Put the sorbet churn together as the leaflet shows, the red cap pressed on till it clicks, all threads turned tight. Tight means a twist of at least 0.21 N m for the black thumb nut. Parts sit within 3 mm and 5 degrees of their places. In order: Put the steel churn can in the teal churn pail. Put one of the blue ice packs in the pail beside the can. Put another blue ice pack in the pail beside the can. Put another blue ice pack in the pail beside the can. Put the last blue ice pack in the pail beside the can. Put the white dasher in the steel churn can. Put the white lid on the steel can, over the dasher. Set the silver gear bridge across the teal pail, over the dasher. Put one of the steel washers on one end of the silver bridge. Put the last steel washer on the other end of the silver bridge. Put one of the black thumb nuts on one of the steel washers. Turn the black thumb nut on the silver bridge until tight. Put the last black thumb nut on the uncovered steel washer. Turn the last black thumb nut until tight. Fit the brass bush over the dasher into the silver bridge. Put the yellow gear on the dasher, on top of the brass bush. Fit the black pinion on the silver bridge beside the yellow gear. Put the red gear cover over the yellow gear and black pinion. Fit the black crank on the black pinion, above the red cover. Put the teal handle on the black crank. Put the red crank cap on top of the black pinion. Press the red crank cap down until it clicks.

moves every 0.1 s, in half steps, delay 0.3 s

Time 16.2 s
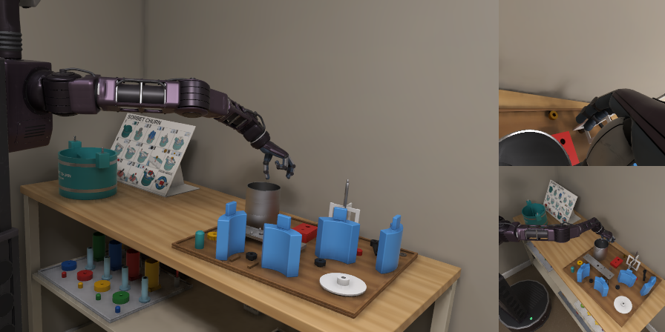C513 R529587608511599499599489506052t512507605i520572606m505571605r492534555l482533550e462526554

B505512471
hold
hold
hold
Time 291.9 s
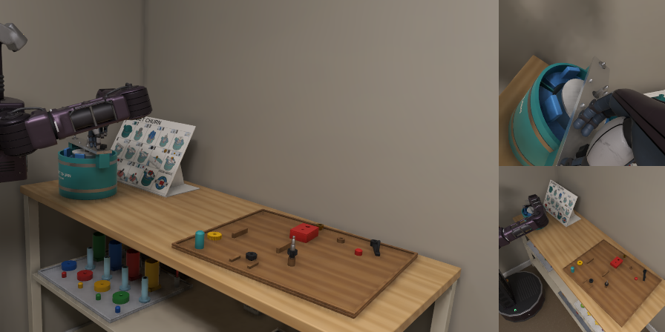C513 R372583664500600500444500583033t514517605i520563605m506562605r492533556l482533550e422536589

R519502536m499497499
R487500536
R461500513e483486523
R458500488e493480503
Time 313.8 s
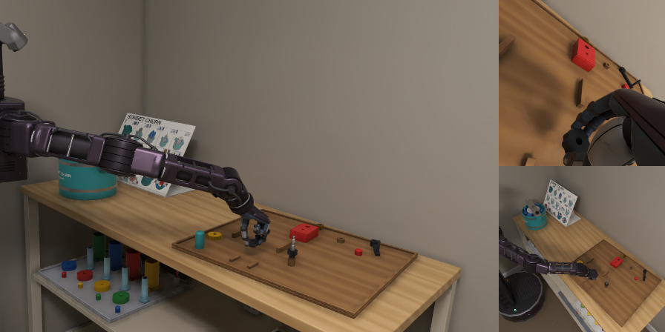C513 R510619555500600500583500556022t512523604i521557606m505557605r492533549l482533544e429560526

B501514526
Rt503518495m499493498r499501499l500501499 B501523544
B501529556
B501533563
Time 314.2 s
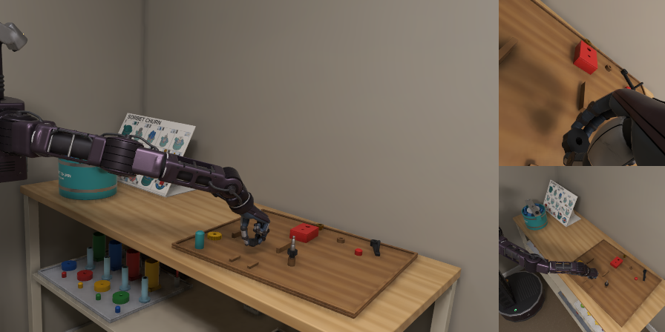C513 R510620562500600500581500559022t512523604i520557606m505557605r492534548l482534544e429560531

Rt502519494i498489497m500492497r500501500 B501532562
B501528555
Ri499488496 B501521541
Rt502520493 B501512523
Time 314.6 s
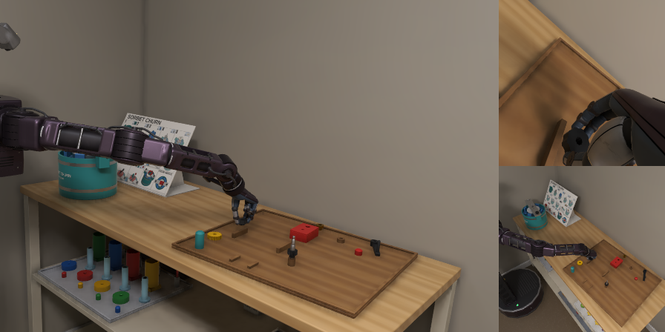C513 R499619607500600500569500572021t513523604i520557606m505557605r491535547l482535543e426560562

Rr500501499
hold
hold
hold
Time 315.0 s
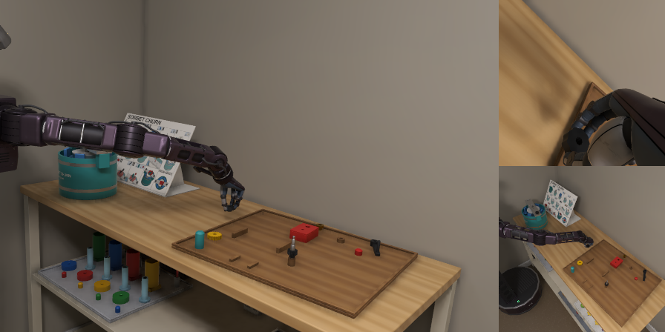C513 R492619626500600499563500577021t512523604i521557605m505557605r492536547l482535543e423560575

hold
hold
hold
R482492521500492500500
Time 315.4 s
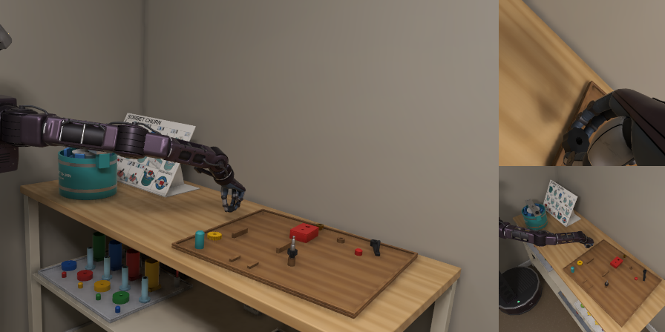C513 R492619626500600500563500577021t512523604i521557605m505557605r492536547l482535543e423560575

R463484546500484500500
R442476578500472500500
R426470598500464500500
R415466612500460500500
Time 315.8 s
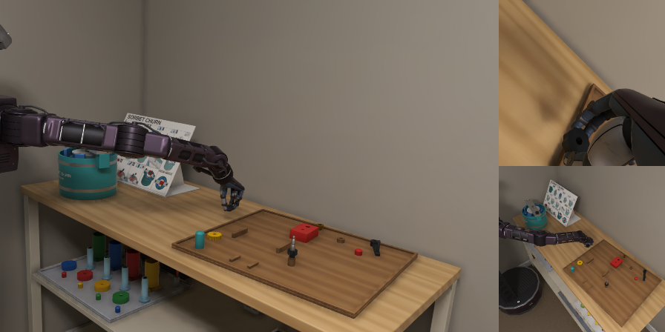C513 R490618630500600500560500580021t512523604i521557605m505557605r492536547l482535543e423559575

R411464611500458500500e503482539
R407464612500456500500e498482551
R406464610502456500500e499484557
R402466605502456502500e495488558
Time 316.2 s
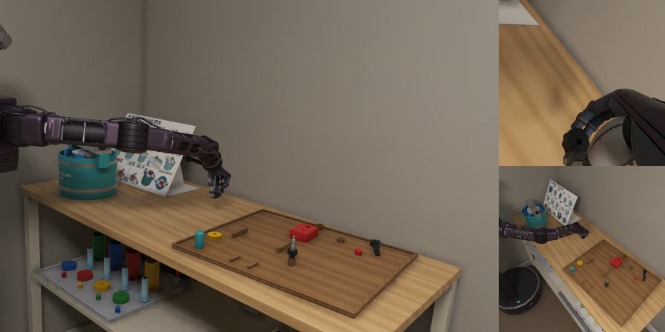C513 R475612650500600499537500593021t512523604i521557605m505557605r492536547l482535543e423556580

R401462603502456502500
R395464600500456500500
R392464595500456500500
R387464590500456500500e482484570
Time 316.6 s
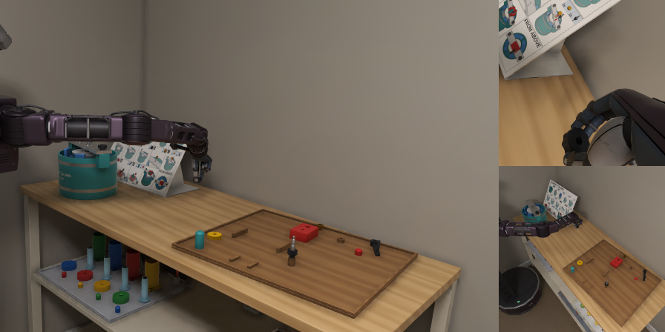C513 R457606671500600500508500600021t512523604i521557605m505557605r492536547l482535543e422553592

R384462586500456500500
R379462579500456500500
R375464570500456500500
R372464563502456500500e471488564
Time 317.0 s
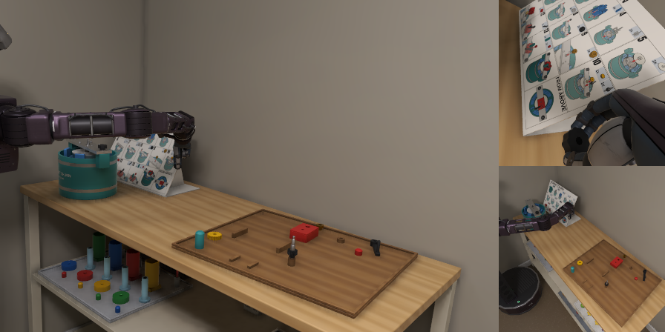C513 R435599689500600500479500598021t512523604i521557605m505557605r492536547l482535543e419550605

R369462558502454502500e465484567
R366462552500454502500t504520494i497488497e459482563
R363462545500454502500e457486567
R363462537500454502500e453486562
